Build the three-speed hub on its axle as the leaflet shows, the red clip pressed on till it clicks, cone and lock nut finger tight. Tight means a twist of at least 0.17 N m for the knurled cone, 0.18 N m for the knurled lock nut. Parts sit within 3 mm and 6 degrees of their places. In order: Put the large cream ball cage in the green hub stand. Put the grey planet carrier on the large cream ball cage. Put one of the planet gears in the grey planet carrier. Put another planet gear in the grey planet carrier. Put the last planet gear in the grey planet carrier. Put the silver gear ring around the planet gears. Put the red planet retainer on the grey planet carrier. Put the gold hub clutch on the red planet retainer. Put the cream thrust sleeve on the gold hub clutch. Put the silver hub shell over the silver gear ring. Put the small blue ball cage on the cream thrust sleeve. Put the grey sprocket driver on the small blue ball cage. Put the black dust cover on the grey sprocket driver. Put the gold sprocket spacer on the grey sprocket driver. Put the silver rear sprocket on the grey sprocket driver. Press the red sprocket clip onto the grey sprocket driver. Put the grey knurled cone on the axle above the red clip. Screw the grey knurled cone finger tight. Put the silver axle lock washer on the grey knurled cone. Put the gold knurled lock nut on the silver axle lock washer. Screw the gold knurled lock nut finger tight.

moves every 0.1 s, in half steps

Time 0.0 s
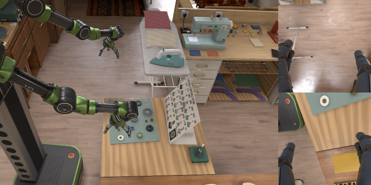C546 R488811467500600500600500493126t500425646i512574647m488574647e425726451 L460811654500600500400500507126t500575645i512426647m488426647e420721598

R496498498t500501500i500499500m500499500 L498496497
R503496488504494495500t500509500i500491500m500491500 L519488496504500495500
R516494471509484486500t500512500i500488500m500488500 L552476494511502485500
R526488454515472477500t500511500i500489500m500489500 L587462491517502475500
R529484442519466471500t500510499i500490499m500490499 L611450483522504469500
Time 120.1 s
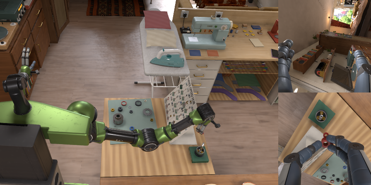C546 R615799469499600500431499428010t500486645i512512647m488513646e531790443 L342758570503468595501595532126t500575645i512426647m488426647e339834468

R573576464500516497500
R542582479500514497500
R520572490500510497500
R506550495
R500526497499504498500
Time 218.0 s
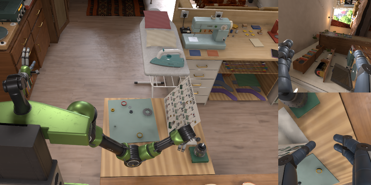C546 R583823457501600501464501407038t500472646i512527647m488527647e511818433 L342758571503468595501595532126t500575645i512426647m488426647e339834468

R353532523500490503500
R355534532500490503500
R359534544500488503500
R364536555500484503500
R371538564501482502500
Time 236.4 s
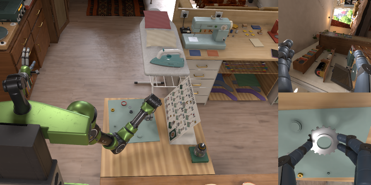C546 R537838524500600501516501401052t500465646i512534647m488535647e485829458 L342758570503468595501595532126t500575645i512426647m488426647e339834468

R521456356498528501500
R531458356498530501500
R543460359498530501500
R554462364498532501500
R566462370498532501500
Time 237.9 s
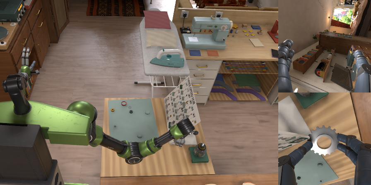C546 R586820465499600500469500405052t500465646i512534647m488535647e513816437 L342758571503468595501595532126t500575645i512426647m488426647e339834468

R645480481500518497500
R636484490500518497500
R626488497500518497500
R610492504500516497500
R592500507500514497500
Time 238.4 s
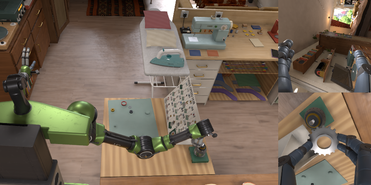C546 R612818463499600501458500409052t500465646i512534647m488535647e527798437 L342758571503468595501595532126t500575645i512426647m488426647e339834468

R569512509499512496500
R546524509
R526534508499506498500
R511538505
R504542502
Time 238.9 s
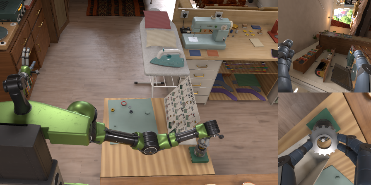C546 R621822464499600500453500412052t500465646i512534647m488535647e532791438 L342758571503468595501595532126t500575645i512426647m488426647e339834468

R500544500
R499534498500500497500
hold
hold
hold
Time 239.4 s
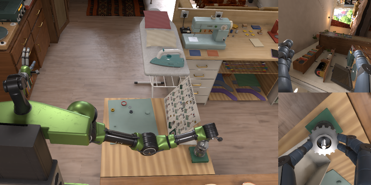C546 R622828464500600500452500412052t500465646i512534647m488535647e530793438 L342758571503468595501595532126t500575645i512426647m488426647e339834468

hold
R496502495513500491500
R492504493521500482500
R494508492523500481500
R494506495
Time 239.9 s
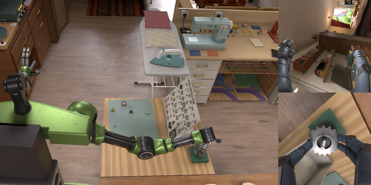C546 R621829464507599509453511413052t500465646i512534647m488535647e527799435 L342758571503468595501595532126t500575645i512426647m488426647e339834468

R498504497
R498502501502500499500
R500500503495500504500
R501498504489500508500
R501498504481500511500
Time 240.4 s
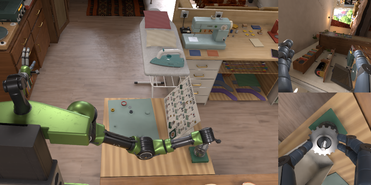C546 R622830465507599508453510412052t500465645i512534647m488535647e526800435 L342758571503468595501595532126t500575645i512426647m488426647e339834468

R501498504479500513500
R500498503483500507500
R497500500
hold
R498498497
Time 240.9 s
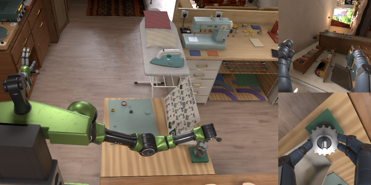C546 R622831465502600499453500412052t500465645i512535647m488535647e529795438 L342758571503468595501595532126t500575645i512426647m488426647e339834468

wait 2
R499500498
R499502498
R498504497
R496504498
R496504498
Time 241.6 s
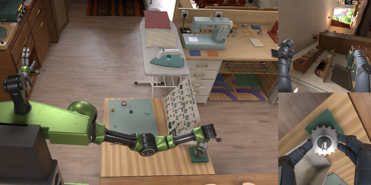C546 R622832465502600499453500412052t500465645i512535647m488535647e529796438 L342758571503468595501595532126t500575645i512426647m488426647e339834468

hold
Rt500506499i500495499m500495499
Rt500499500i500500499m500500499
R499498498t500495500i500504500m500504500
Rt500494500i500505500
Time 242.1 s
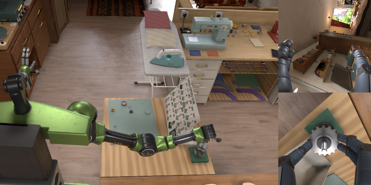C546 R622832465502600499453500412054t500464645i512535646m488535646e529796438 L342758571503468595501595532126t500575645i512426647m488426647e339834468

Rm500504500
Rt500498500i500502500
hold
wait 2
R498482497
R498466497
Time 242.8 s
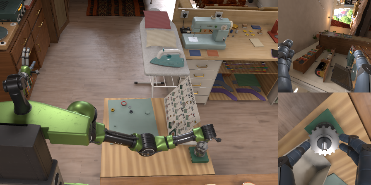C546 R622832465502600499453500412062t500460645i512539647m488539646e529796438 L342758571503468595501595532126t500575645i512426647m488426647e339834468

R498446497
R493436498t500504500i500496500m500496500
R476436490t500512500i500488500m500488500
R450442482501498502500t500512500i500488500m500488500
R416458473t500506499i500495499m500495499
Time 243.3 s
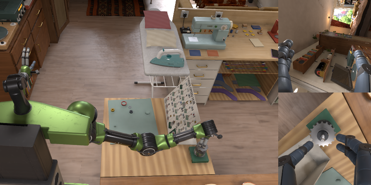C546 R619821464503600499453500412045t500469646i512530647m488531647e529795438 L342758571503468595501595532126t500575645i512426647m488426647e339834468

R384474466t500502500i500497500m500498500
R364488466t500506499i500495499m500495499
R352498470500502503500t500515496i500488498m500488498
R346504476500506503500t500503500i500498500m500498500
R345508482500508503500t500496501i500503501m500502501
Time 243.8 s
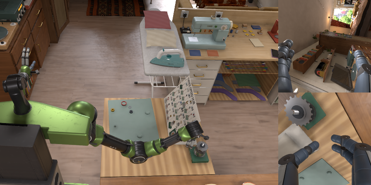C546 R596819458503600500453501412024t500480643i512521645m488522645e516813435 L342758571502468595501595532126t500575645i512426647m488426647e339834468

R344510490500510503500i500505501
R344510497500512503500
R346510506500514503500
R346512513500516503500
R348514522500516503500
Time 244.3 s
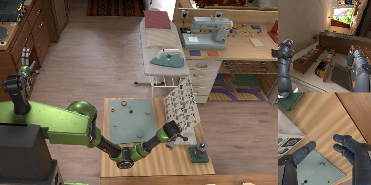C546 R567821458503600499446501416036t500473645i512526646m488526646e498827434 L342758571503468595501595532126t500575645i512426647m488426647e339834468

R350516528500516503500
R352516539501512502500
R355516546501506502500
R361518557501492502500
R367518565500480503500
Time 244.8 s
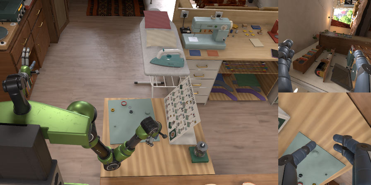C546 R540824465502600499441501420036t500473645i512526646m488526646e478836436 L342758571503468595501595532126t500575645i512426647m488426647e339834468

R378518570500466503500
R388518574500456503500
R397518580500450503500
R404518585502448503500
R410520593501448502500
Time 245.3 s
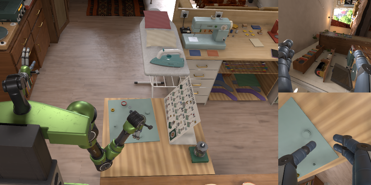C546 R519828480502600499464499407036t500473645i512526646m488526646e466840437 L342758571502468595501595532126t500575645i512426647m488426647e339834468

R416520599501448502500
R420520608501446502500
R426522616501446502500
R432524624501446502500
R440524631501448502500
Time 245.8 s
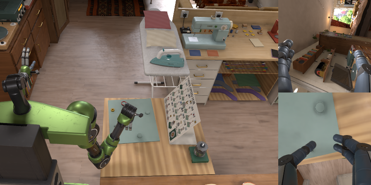C546 R504832500501600499498499400036t500473645i512526646m488526646e462840441 L342758571502468595501595532126t500575645i512426647m488426647e339834468

R446524636502450503500
R454526640502452503500
R461526643502454503500
R469526647503456500500
R476528647503460500500
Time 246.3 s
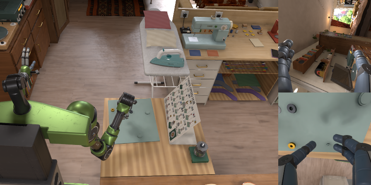C546 R495837526500600499529499404036t500473645i512526646m488526646e465836454 L342758571503468595501595532126t500575645i512426647m488426647e339834468

R483528649503462500500
R491532648503464500500
R497534648503466500500
R503540644503468500500
R509544637503472500500
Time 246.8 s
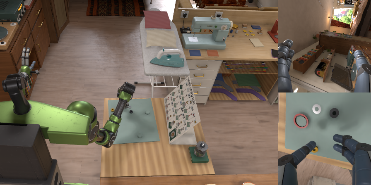C546 R493844554500600499551499414036t500473645i512526646m488526646e469828471 L342758571503468595501595532126t500575645i512426647m488426647e339834468

R511552611503476500500
R511556583503480500500
R510544547
hold
R503510508
